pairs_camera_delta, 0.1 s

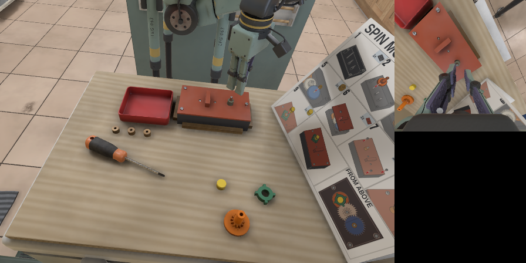R 104 -120 601, -7 63 77, 66 -56 51, 18. Base. Camera 516, 7 -63 -78

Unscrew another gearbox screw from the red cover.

position x=-16 y=-6 z=+1 rotation rx=-2.0 ry=+18.2 rz=+22.5
